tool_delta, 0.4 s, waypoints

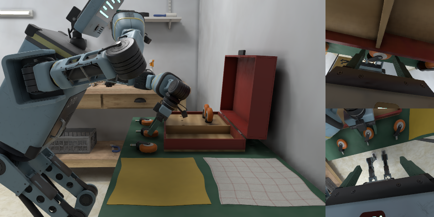R -141 77 1083, 0 100 0, 2 0 -100, 110. L -49 316 1134, -56 83 1, -2 0 -100, 79. Base. Camera 1150, 0 19 98, 100 0 0

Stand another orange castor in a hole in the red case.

R500500500 L509500513500501500500 B500500500
